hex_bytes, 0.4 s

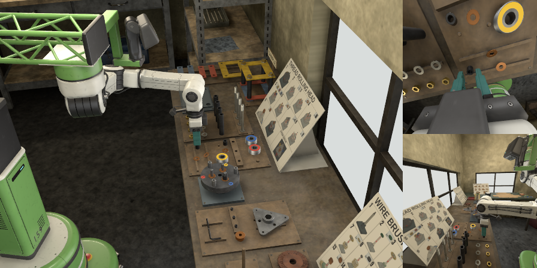R -75 1111 1517, 0 100 0, 2 0 -100, 28. Base. Camera 1962, -3 58 81, 100 5 0

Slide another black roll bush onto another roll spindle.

8027FC8AD800800800B47800800800
